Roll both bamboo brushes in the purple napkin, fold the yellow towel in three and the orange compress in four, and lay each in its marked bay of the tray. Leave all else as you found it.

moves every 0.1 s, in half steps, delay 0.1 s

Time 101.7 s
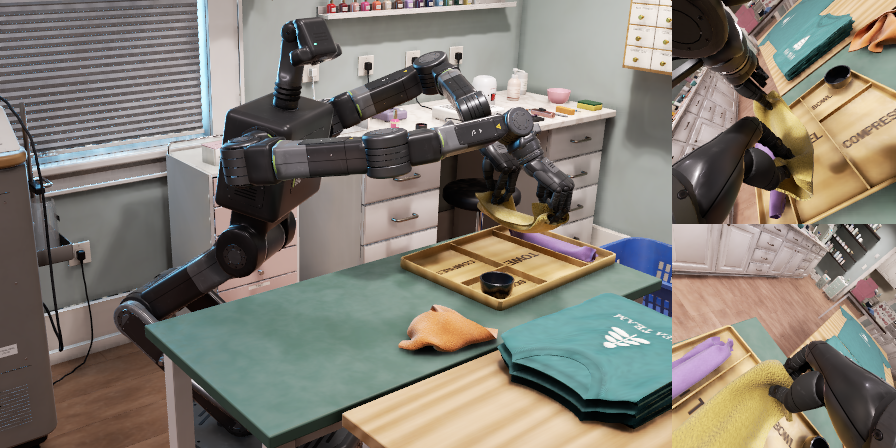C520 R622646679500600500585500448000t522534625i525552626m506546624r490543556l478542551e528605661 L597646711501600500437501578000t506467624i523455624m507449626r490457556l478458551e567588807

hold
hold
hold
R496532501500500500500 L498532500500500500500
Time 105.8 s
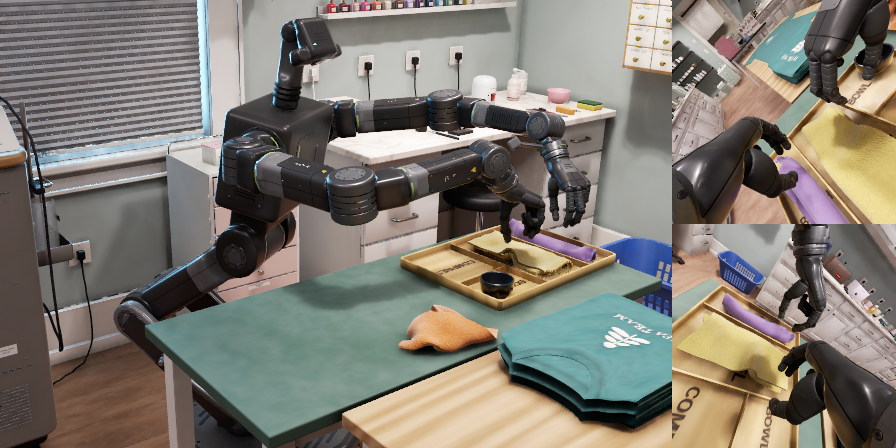C520 R603655676504600502588495547041t515519624i523575625m506575625r490541566l478540559e510618631 L634654701502600496460504592032t515477624i524430625m506430625r490460566l479461560e573609784

hold
hold
R498498498 L496496501
R498500498
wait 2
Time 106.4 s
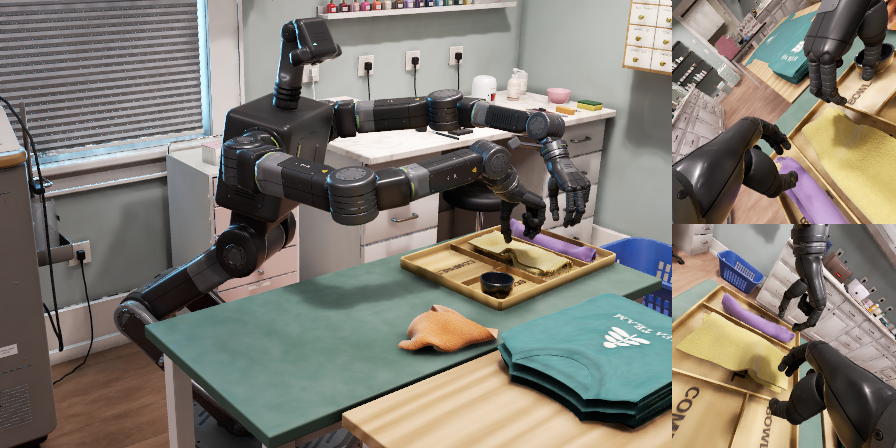C520 R604655675504600502588496547041t515519624i523575625m506575625r490541566l478540559e510618631 L634654701502600496460504592032t515477624i524430625m506430625r490460566l479461560e573608784

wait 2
B500500493
B500500481
L496498499 B500500467
B500500455
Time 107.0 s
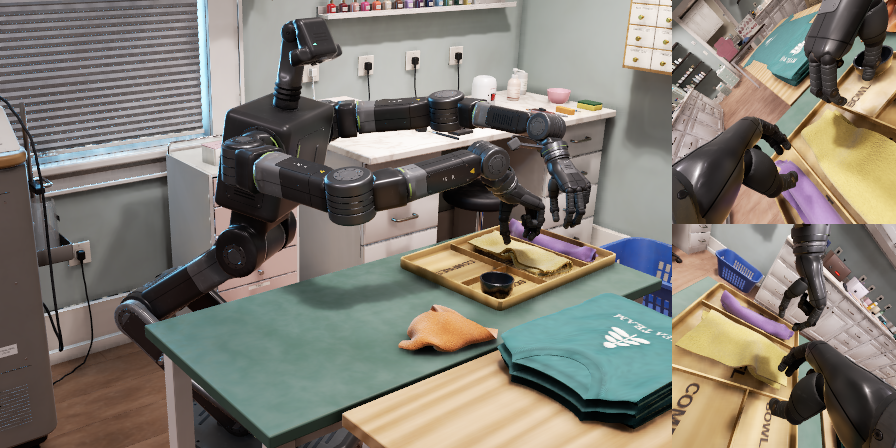C520 R602655672504600502589496545041t515519624i523575625m506575625r490541566l478540559e508619630 L633654698502600496462505593032t515477624i524430625m506430625r490460566l479461560e574608781

R496498499500500500500 B500500443
B500500434
B500500426
B500500422
